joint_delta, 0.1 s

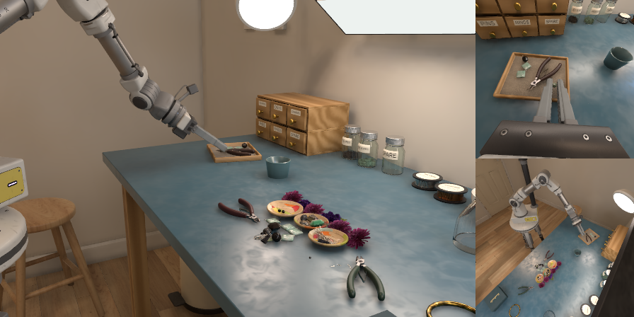R joints -74 50 -2 95 -104 33 -42, 352 588 37, 70 39 -60, 49 -87 0, 9. Torso joints 185. Camera 746 -500 329, -29 92 -27, 95 30 -1

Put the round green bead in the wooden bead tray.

R500502500499498500503491
